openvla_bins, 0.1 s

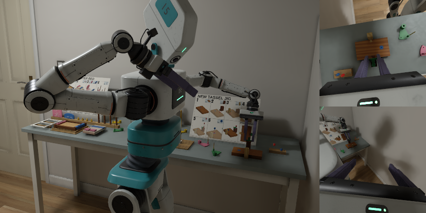R 79 -59 949, 74 53 42, 37 20 -91, 128. L 512 188 1614, -14 99 -9, -93 -10 36, 31. Base. Camera 1435, 1 -97 -24

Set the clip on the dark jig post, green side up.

128 128 128 128 128 128 255 128 128 128 128 128 128 90 128 128 128
